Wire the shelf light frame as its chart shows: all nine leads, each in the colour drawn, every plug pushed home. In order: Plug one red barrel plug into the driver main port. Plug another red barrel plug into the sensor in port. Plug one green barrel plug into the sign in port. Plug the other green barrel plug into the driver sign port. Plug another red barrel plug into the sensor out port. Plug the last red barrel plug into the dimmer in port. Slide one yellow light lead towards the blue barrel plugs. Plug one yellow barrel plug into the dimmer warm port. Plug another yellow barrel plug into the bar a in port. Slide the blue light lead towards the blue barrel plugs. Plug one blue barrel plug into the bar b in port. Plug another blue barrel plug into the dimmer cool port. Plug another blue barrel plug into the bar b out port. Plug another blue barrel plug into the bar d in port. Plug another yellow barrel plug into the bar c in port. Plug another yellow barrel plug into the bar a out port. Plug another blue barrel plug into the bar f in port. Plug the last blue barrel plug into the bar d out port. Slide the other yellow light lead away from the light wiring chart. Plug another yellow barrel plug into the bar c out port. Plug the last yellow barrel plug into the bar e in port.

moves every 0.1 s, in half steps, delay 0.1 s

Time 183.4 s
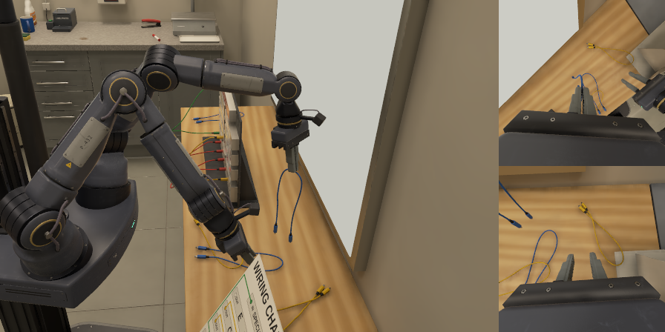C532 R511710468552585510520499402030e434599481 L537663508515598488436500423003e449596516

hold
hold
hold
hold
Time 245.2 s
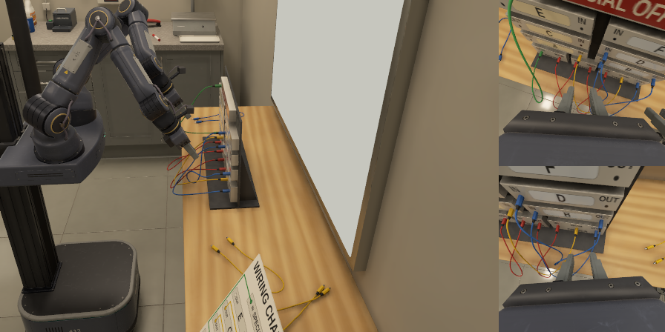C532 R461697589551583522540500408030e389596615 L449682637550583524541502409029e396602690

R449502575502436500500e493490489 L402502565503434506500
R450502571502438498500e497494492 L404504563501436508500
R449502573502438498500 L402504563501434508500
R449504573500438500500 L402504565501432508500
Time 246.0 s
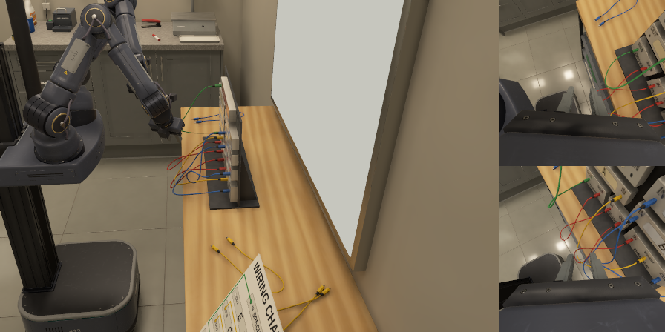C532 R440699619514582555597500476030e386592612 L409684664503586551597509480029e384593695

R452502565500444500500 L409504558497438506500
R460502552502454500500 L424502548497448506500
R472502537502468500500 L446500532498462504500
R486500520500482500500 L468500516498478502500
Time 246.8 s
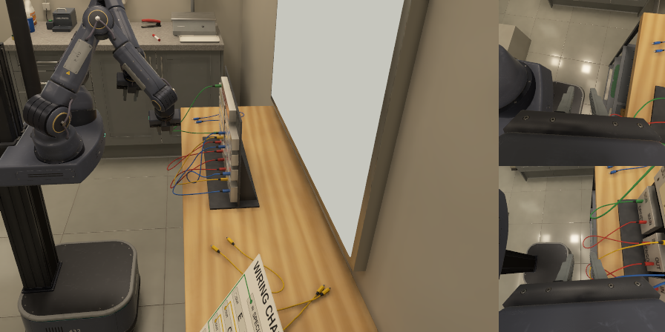C532 R430700634489582556598500520030e385595617 L389684676477587543596513526029e370587705

R498498500
hold
R500500500
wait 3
B500499500
B502494500
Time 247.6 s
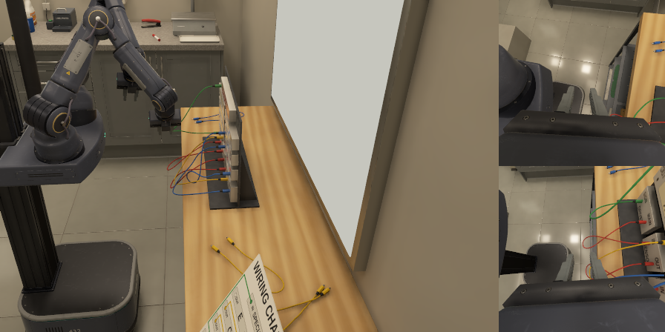C532 R430700634489582556598500520030e385595618 L389684676477587543596513525029e370587705

B504486500
R500498496 B506479500
B508472500
B510465500
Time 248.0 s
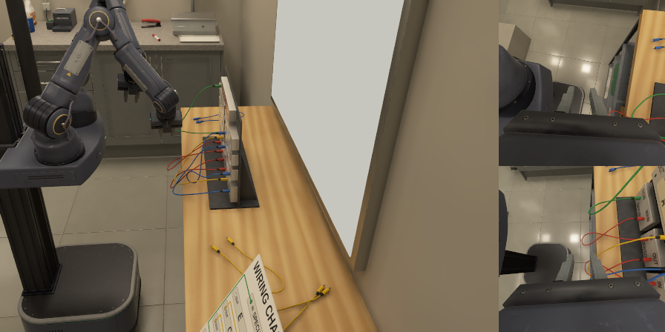C532 R432700629489582556598500520030e387595613 L391684671477587543596513525029e372587700

B512459499
B513453499
B515448500
B517442500
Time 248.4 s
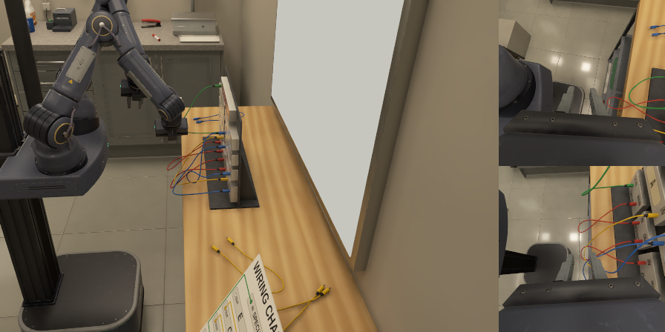C532 R439700613489582556598500519030e394595596 L398684655477587543596513525029e379587684

B518439499
B518437499
B519432500
B519432500
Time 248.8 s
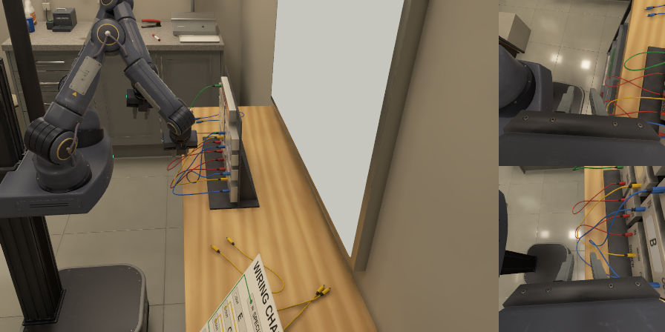C532 R450700588489582556598500519030e404595572 L409685631477587543596513525029e390587659

B520430499
B521428499
B520430499
B519432499
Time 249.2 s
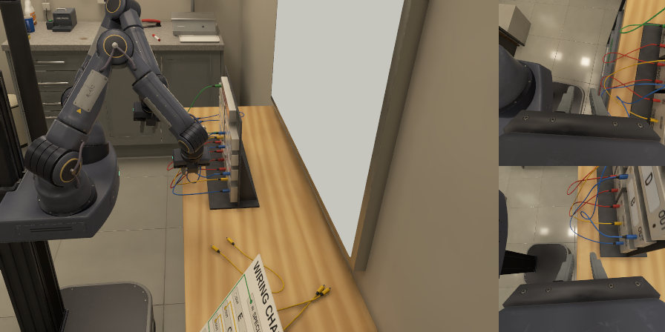C532 R462700559489582556598500519030e416595543 L421684602477587543596513525029e402587630

B519433499
B519435500
B517440500
B516443499
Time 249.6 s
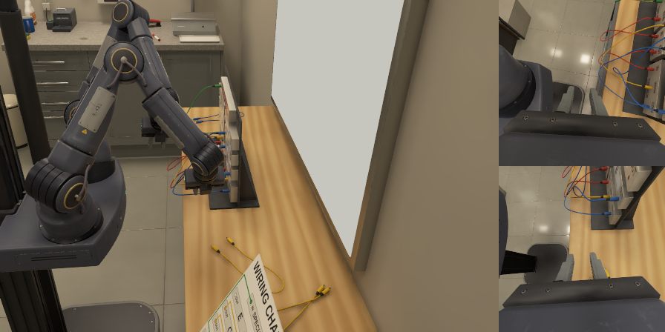C532 R473700531489582556598500519030e428595515 L433684574477587544596513525029e414587603

B515448499
B514452500
B512458500
B510465499
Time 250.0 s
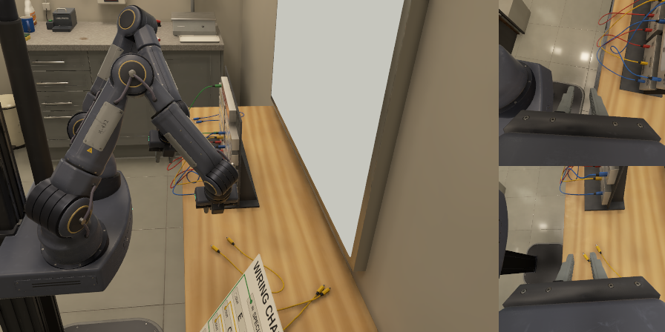C532 R483700509489582556598500519030e437595493 L442684552477587544596513525029e423587581

B508471500
B506480500
B504486500
B502493500
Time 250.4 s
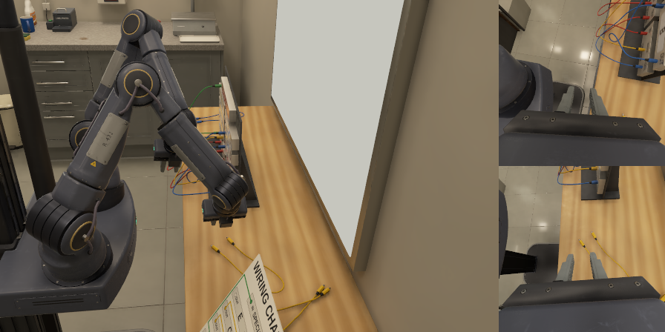C532 R488700497489582556598500519030e442595481 L447684540477587544596513525029e428587569

hold
hold
hold
hold
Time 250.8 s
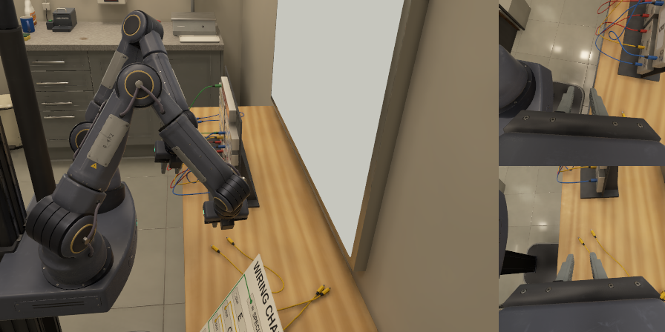C532 R488700496489582556598500519030e443595480 L448684538477587543596513525029e429587567

R497512506500492500500 L514508501500490500500
R496526518500484500500 L534520504498476502500
R497546530500474500500 L557536508496460502500
R498560540500466500500 L573546510496450502500
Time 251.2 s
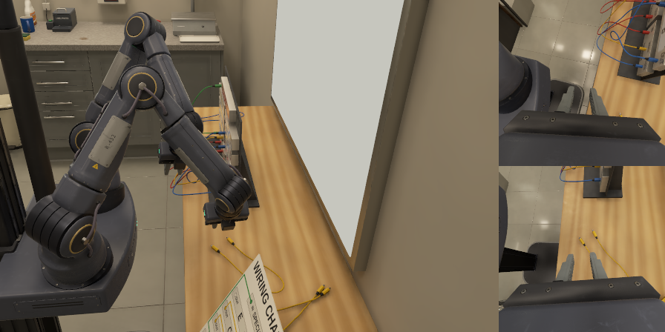C532 R488703497486582555597500524030e445597481 L451686539473587541594514532029e432589568

R497572546500460500500 L583552511496444502500
R495576550502456500500 L587552511496440502500
R495570546502460500500 L586550509494442499500
R496558536500468500500e523564533 L576546508494450499500
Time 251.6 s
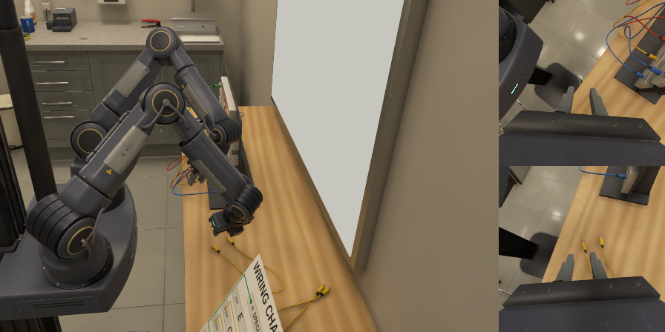C532 R488717507471582549586500551030e454610488 L469697542458587524573517566029e446600570

R495542526500476498500 L556534506496460498500
R494526517502484498500 L534522504498474498500
R497510506 L514508500500488498500
R498504500500498500500 L504500496
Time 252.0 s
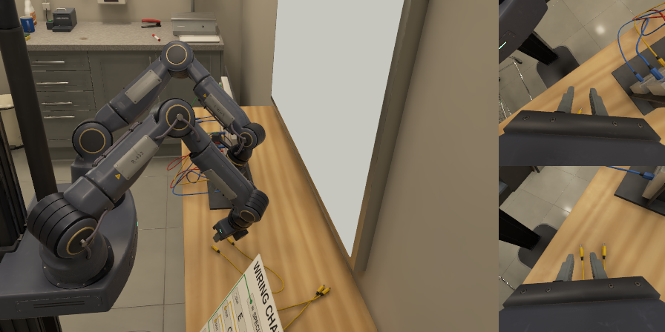C532 R487727514462582543575500566030e457620493 L481705544453588508550519584029e453609572

L500498496
hold
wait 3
R500498498
R500498496
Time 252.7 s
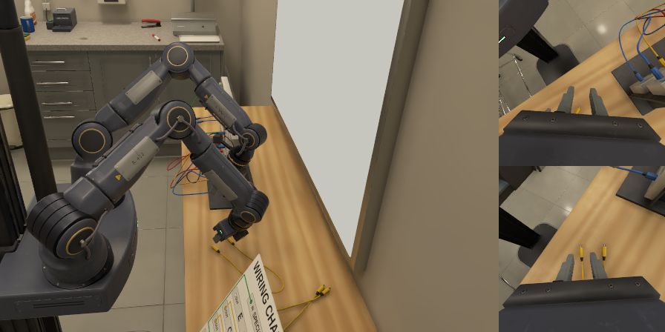C532 R487728514461582543574500567030e457621493 L482705543454588507549519585029e453610572

hold
hold
hold
R494514501
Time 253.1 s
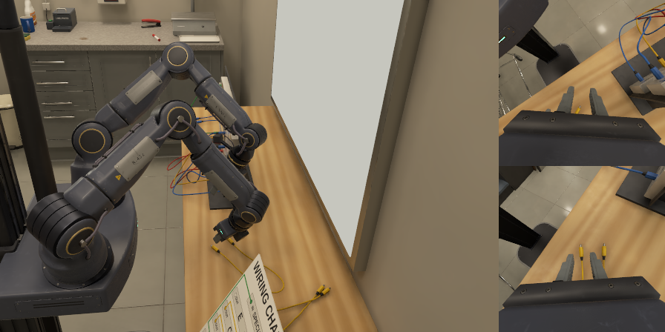C532 R487728513462582543574500567030e458621493 L482705543454588507549519585029e453610572

R489530507
R485542508
R485544508
R487538507
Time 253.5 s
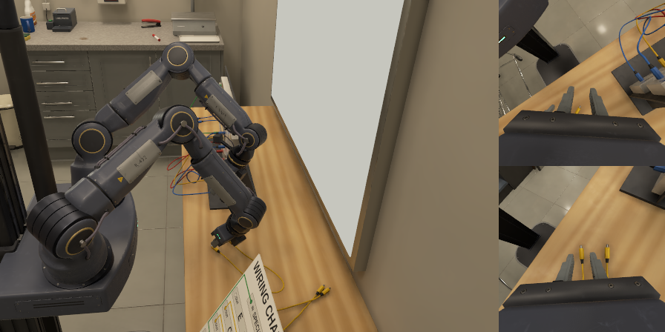C532 R485735515461582543574500567030e459624494 L482705543454588507549519585029e453610572

R489530505
R494522503
R496518502500500500470
R496512502
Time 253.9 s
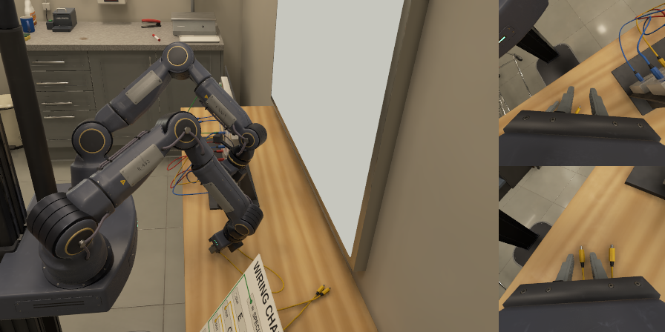C532 R483741516461582543574500567030e460629495 L482705543454588507549519585029e453610572

hold
hold
hold
hold
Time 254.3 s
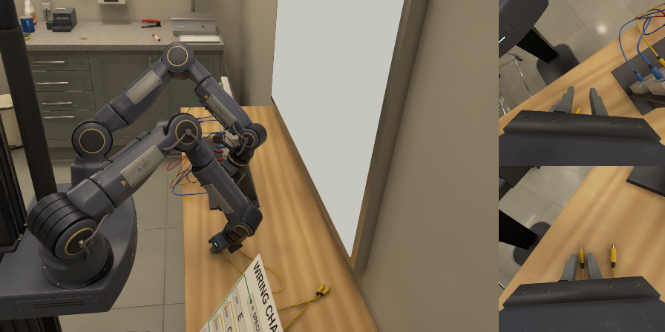C532 R483742517461582543574500567013e460630496 L482705543454588507549519585029e453610572

hold
hold
R496496496
R490484485
R479470474500500498500 L498500496500502500500
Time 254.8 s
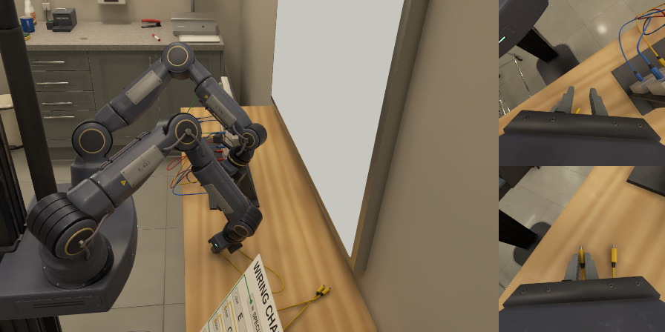C532 R483742516461582543574500567011e460630496 L482705543454588507549519585029e453610572

R468466460502500496500 L508512485504508500500
R459470447502500496500 L520528468510518501500
R446478426505500494500e494458477 L536550448516530500500
R433484410507500493500e501460468 L545566432520540500500
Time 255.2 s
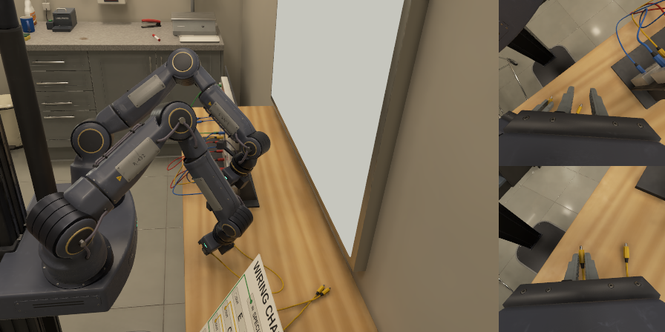C532 R476735507464582544574497567011e458621493 L485710539454587516557516581029e458613568

R426484404507500491500e508462459 L550574425524544499500
R429486408507500493500e517472456 L548568429523540496500
R443490430505500494500 L536552446517532494500
R464494456502500496500 L524534466511522495500
